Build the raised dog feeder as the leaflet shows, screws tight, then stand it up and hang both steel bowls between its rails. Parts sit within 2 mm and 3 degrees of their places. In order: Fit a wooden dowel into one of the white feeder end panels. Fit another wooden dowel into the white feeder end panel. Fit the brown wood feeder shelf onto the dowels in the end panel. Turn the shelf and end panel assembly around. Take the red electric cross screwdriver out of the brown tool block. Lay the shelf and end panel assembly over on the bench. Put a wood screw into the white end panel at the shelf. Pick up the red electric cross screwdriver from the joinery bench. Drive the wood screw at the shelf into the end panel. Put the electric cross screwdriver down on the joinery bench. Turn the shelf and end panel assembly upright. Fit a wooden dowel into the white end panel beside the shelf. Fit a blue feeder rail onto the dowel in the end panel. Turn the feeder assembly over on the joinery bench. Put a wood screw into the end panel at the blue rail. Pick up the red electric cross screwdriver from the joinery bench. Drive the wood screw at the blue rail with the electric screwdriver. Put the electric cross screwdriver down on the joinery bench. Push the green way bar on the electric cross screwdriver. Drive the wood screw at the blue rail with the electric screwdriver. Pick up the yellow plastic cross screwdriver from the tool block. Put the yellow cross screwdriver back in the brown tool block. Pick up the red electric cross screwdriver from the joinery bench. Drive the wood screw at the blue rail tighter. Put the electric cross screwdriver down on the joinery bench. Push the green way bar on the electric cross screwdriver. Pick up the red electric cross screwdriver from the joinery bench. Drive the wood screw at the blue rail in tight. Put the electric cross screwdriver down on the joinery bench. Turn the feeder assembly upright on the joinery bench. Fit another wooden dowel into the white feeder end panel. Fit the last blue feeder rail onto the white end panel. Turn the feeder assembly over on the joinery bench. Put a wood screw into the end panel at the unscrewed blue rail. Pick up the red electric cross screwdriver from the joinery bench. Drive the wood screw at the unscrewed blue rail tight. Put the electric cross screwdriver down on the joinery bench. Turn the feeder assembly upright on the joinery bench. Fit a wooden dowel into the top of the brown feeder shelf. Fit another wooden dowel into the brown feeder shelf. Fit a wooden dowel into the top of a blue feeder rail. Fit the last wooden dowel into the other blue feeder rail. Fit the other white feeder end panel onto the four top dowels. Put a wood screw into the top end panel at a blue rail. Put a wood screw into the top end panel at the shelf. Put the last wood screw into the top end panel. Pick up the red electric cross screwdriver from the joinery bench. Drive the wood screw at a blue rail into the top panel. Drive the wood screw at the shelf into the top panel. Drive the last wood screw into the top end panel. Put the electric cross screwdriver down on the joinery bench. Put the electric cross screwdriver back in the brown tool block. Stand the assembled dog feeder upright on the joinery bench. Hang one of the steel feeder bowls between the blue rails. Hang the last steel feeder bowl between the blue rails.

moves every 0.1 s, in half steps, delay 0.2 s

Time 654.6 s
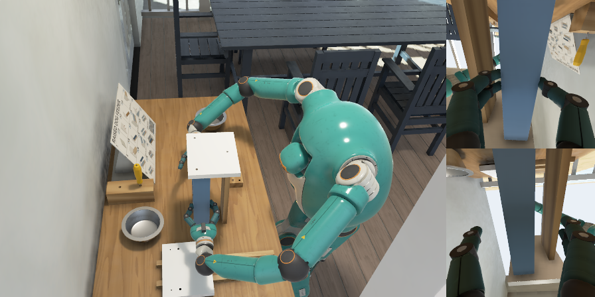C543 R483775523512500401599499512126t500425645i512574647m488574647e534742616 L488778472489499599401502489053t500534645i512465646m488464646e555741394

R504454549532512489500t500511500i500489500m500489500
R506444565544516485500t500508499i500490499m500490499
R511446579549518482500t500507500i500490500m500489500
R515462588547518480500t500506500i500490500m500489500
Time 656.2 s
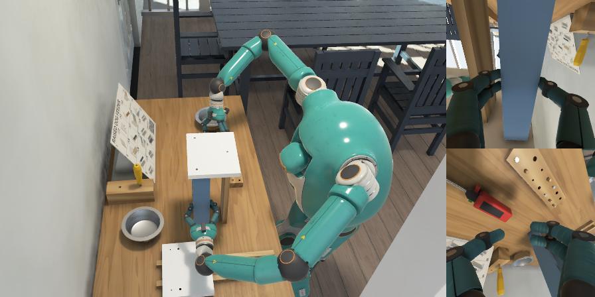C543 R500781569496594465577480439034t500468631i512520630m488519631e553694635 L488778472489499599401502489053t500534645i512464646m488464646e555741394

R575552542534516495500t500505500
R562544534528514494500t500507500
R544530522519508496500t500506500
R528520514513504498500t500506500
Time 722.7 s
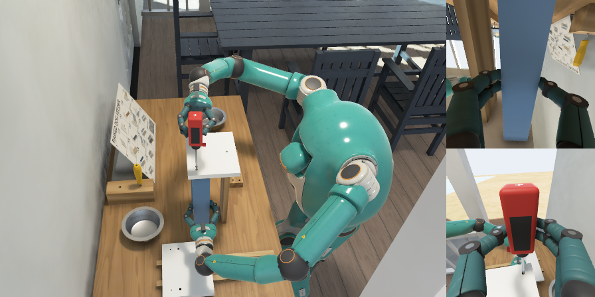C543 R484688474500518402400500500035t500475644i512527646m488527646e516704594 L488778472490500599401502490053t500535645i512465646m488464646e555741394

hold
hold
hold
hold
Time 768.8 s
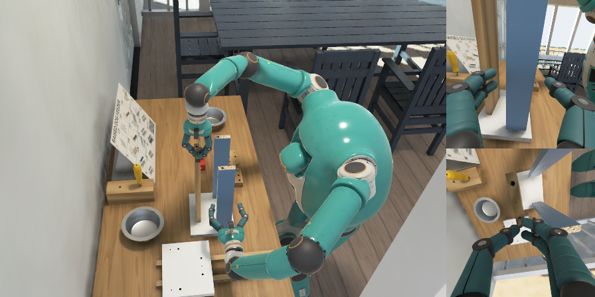C543 R485720483500600500600500497001t500490646i512509647m488508646e523673547 L511772466486497599599497514080t500549645i512452647m488453646e558715385

R500508497
R500508497
hold
R500502500
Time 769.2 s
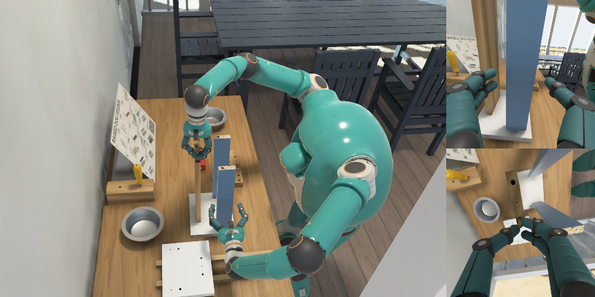C543 R485722483500600500600500497001t500490645i512509647m488508646e523674546 L511772466486497599599497514080t500549645i512452647m488453646e558715385

hold
hold
R500500500
hold
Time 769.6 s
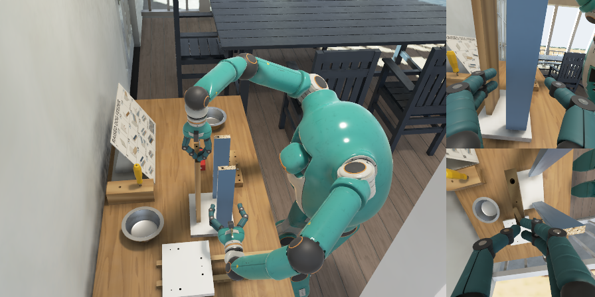C543 R485723483500600500600500497000t500492645i512507646m488508646e523674546 L511772466486497599599497514080t500549645i512452647m488453646e558715385

Rt500494501i500506501m500506501
Rt500483501i500518501m500517501
Rt500476500i500524500m500523500
Rt500480500i500520500m500520500
Ri500512499
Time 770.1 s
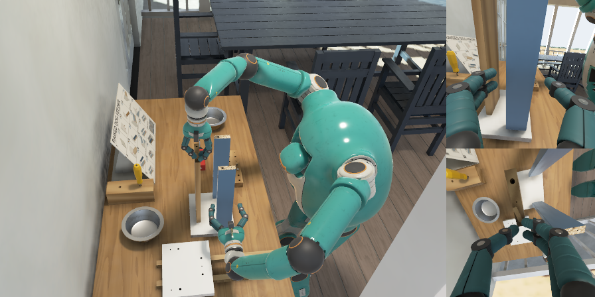C543 R485723483500600500600500497010t500486646i512513647m488513647e523674546 L511772466486497599599497514080t500549645i512452647m488453646e558715385

hold
hold
hold
hold
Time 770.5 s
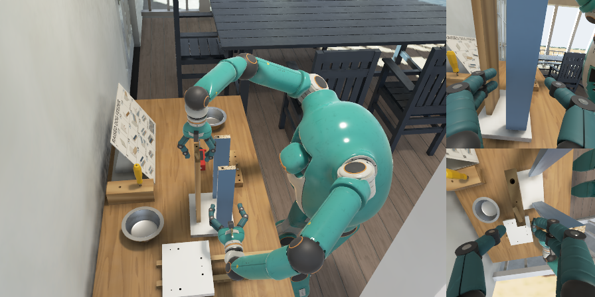C543 R485723483500600500600500497049t500466646i512532646m488533647e523674546 L511772466486497599599497514080t500549645i512452647m488453646e558715385

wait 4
R500502500
R500508503
R498518504
R498530507e495504511
R498542507
R497548510
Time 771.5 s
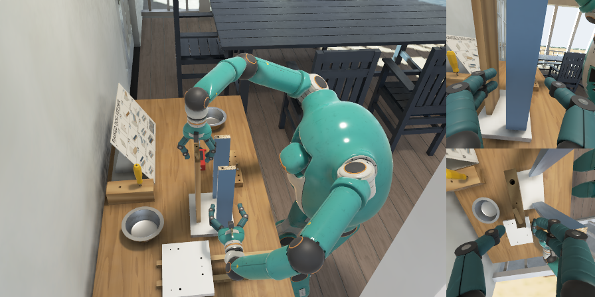C543 R485725483500600500600500497050t500466646i512533646m488533647e522675548 L511772466486497599599497514080t500549645i512452647m488453646e558715385

R497554510
R498554507
R498552504
R500544500
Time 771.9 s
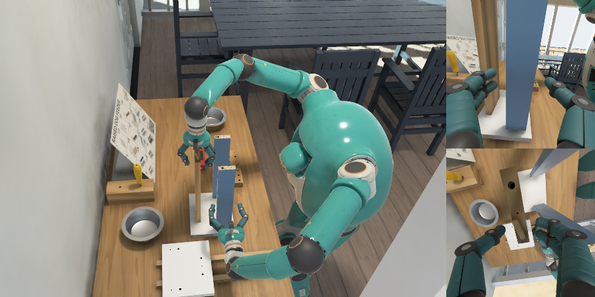C543 R484734485500600500600500497050t500466646i512533646m488533647e520678550 L511772466486497599599497514080t500549645i512452647m488453646e558715386

R500538500
R500530500
R500524500
R500522500
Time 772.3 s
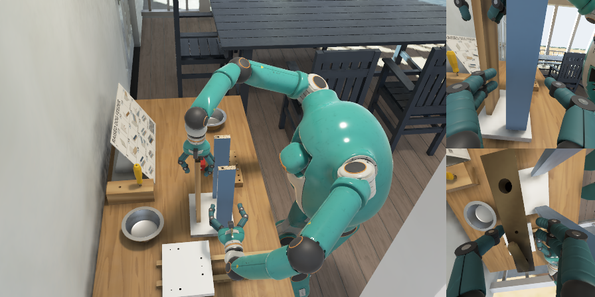C543 R484745485500600500600500497050t500466646i512533646m488533647e518683552 L511772466486497599599497514080t500549645i512452647m488453646e558715386

R500520500
R500520500
R500518500
R500516500
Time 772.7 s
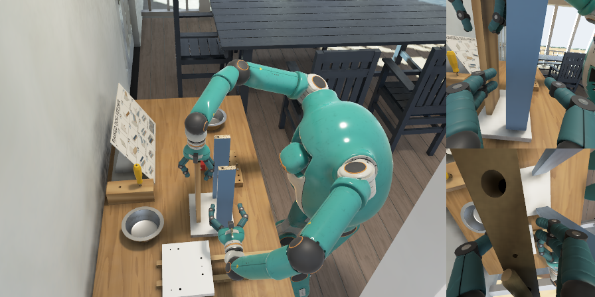C543 R484749485500600500600500497050t500466646i512533646m488533647e517684552 L511772466486497599599497514080t500549645i512452647m488453646e558715386

R500520500
R500524500
R500528500
R501532502 L497500500
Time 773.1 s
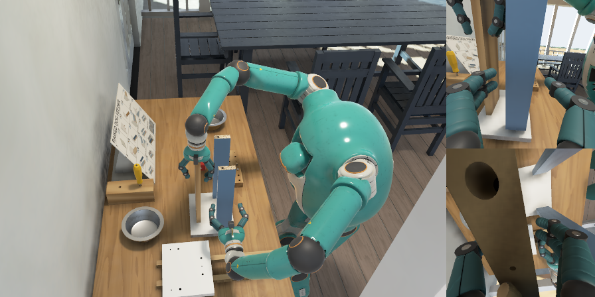C543 R484751485500600500600500497050t500466646i512533646m488533647e517685552 L511772466486497599599497514080t500549645i512452647m488453646e558715386

R500536503
R500538503
R501540502
hold
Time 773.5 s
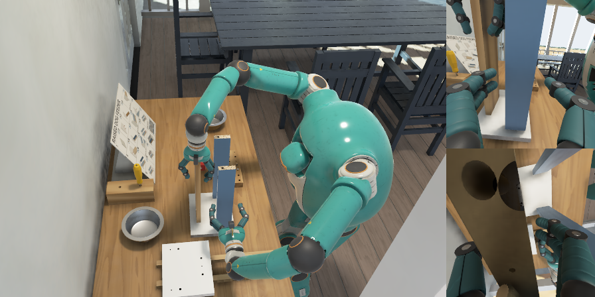C543 R484751485499600499600501497050t500466646i512533646m488533647e517685552 L511772466486497599599497514080t500549645i512452647m488453646e558715386

hold
R500526503
R496502498500500500500 L496502498500500500500
hold
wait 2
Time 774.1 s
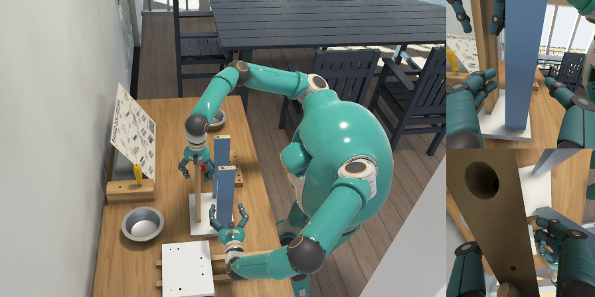C543 R484750485500600500600500497050t500466646i512533646m488533647e517685552 L511773466486497599599497514080t500549645i512452647m488453646e558715386

hold
hold
hold
hold
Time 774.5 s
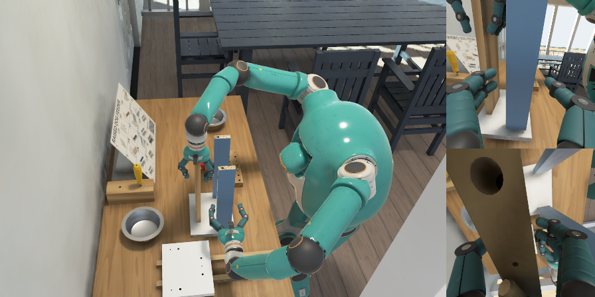C543 R483750485499600499600501497050t500466646i512533646m488533647e517685552 L511773466486497599599497514080t500549645i512452647m488453646e558715386

hold
hold
R500504500
R500500500
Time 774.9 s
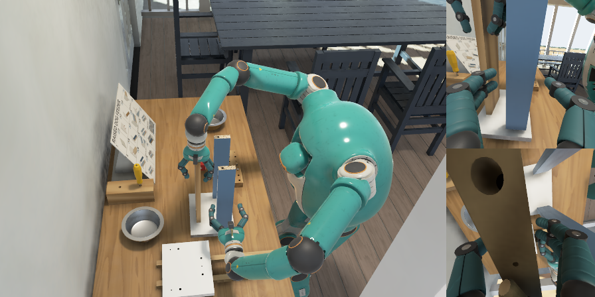C543 R483750485499600499600501497050t500466646i512533646m488533647e517685552 L511773466486497599599497514080t500549645i512452647m488453646e558715386

R500498500
R498496501
R498494501
R500492500
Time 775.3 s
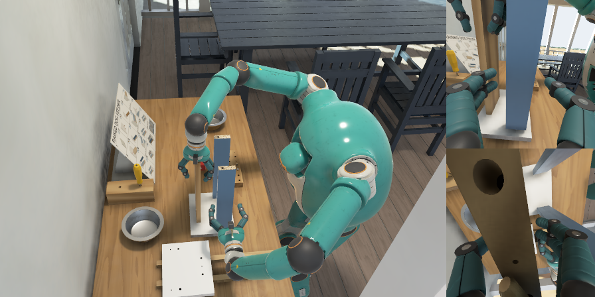C543 R484750485499600499600501497050t500466646i512533646m488533647e517684552 L511773466486497599599497514080t500549645i512452647m488453646e558715386

R500494500
R500496500
hold
hold
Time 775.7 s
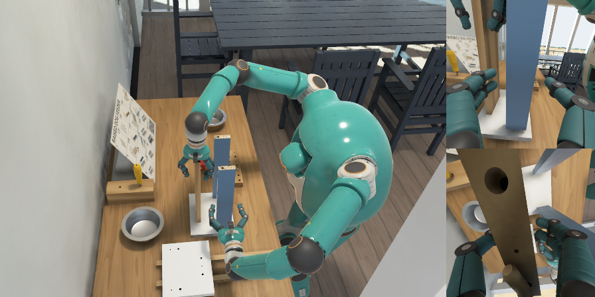C543 R483748485499600499600501497050t500466646i512533646m488533647e518684552 L511773466486497599599497514080t500549645i512452647m488453646e558715386

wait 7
R499502498
hold
R500502500
hold
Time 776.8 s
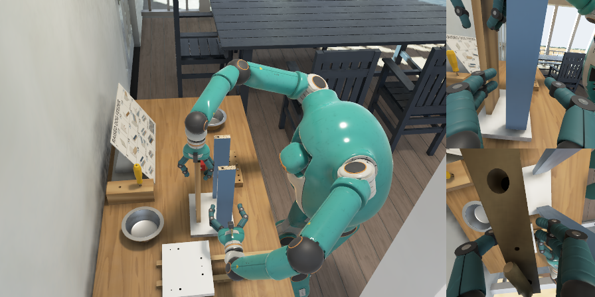C543 R483748485499600499600501497050t500466646i512533646m488533647e518684552 L511773466486497599599497514080t500549645i512452647m488453646e558715386

R500500500
R500492500
R500482500
R500466500
R500454500
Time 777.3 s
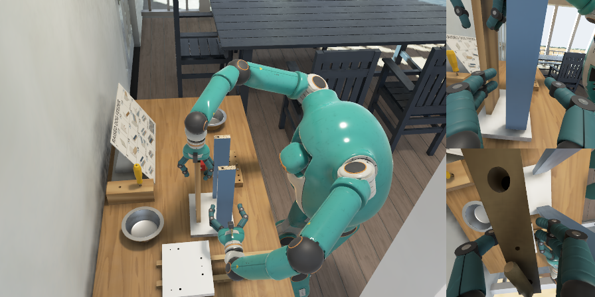C543 R483747485499600499600501497050t500466646i512533646m488533647e518683552 L511773466486497599599497514080t500549645i512452647m488453646e558715386

R500444500
R500442500
R500438500
R500438500502498499500
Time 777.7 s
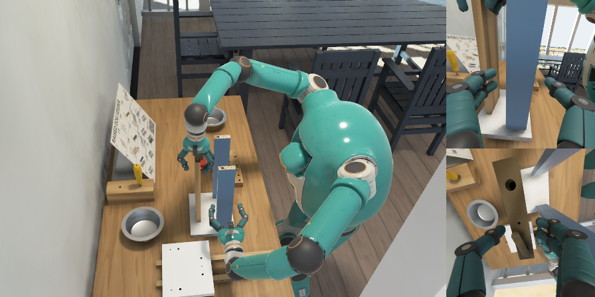C543 R483738485499600499600501497050t500466646i512533646m488533647e519680551 L511773466486497599599497514080t500549645i512452647m488453646e558715386

R500448503500490500500
R500462507500482500500
R499478513502474499500
R499490516500468497500
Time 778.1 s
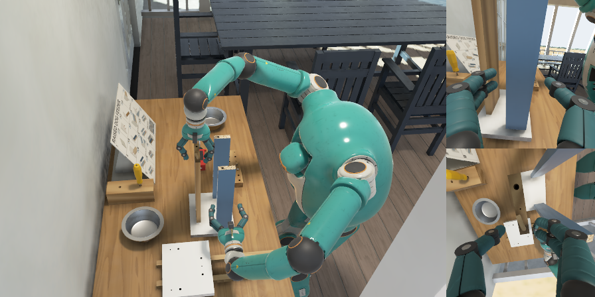C543 R483725485499600499600501502050t500466646i512533646m488533647e522674550 L511773466486497599599497514080t500549645i512452647m488453646e558715386

R499496516499464498500
R499496516500466500500
R498496511500474500500
R499498506500482500500
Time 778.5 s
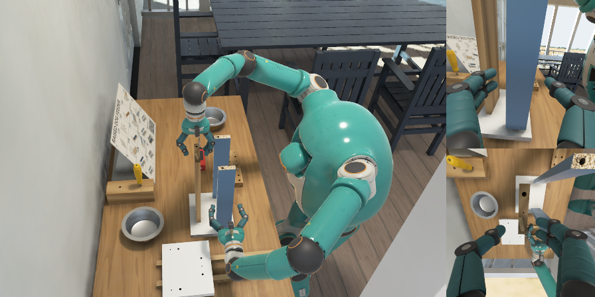C543 R483722488500600499597500523050t500466646i512533646m488533647e522674552 L511773466486497599599497514080t500549645i512452647m488453646e558715386

R500500503
hold
hold
hold
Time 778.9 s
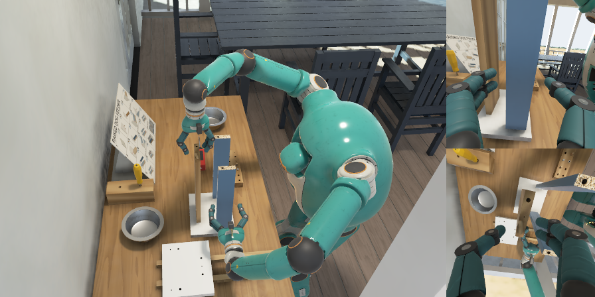C543 R483722490500600499593500536050t500466646i512533646m488533647e521675554 L511773466486497599599497514080t500549645i512452647m488453646e558715386

Rt500498501i500502501m500502501
Rt500488503i500512503m500512503
Rt500477503i500524503m500526503
Rt500467500i500535500m500533500
Rt500471497i500527498m500528497
Rt500481496i500519496m500518496
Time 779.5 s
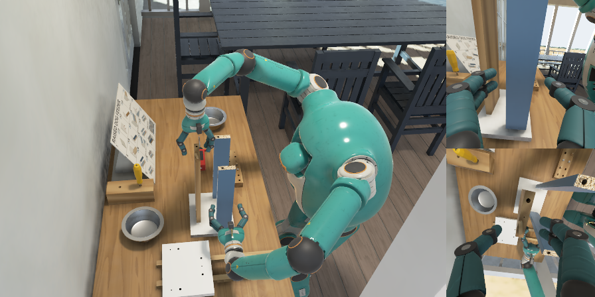C543 R483722490500600499593500536072t500455649i512544649m488545650e521675554 L511773466486497599599497514080t500549645i512452647m488453646e558715386

Ri500508498
hold
hold
Rt500508500i500491500m500491500
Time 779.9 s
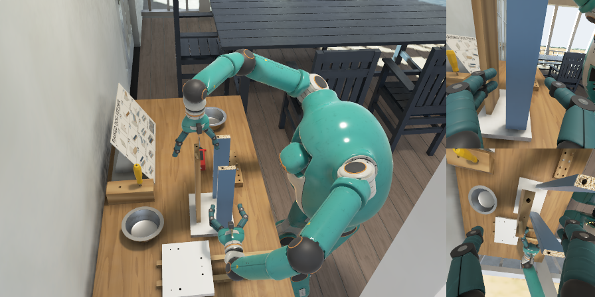C543 R483722490500600499593500536126t500426646i512573647m488573647e521674554 L511773466486497599599497514080t500549645i512452647m488453646e558715386

Rt500512500i500488500m500488500
Rt500511500i500489500m500488500
Rt500509499i500490499m500489499
Rt500507500i500490500m500489500
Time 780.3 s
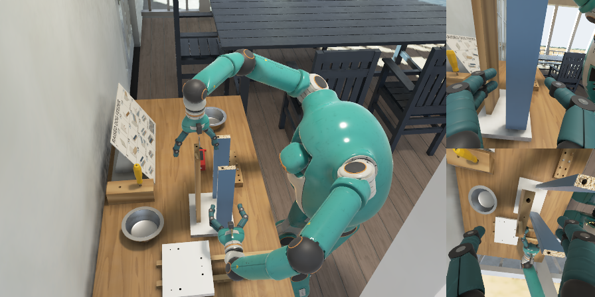C543 R483722490500600499593500536116t500432646i512566647m488566647e521674554 L511773466486497599599497514080t500549645i512452647m488453646e558715386

Rt500506500i500490500m500488500
Rt500506500i500489500m500488499
Rt500507500i500489498m500488495
Rt500507500i500489494m500488490
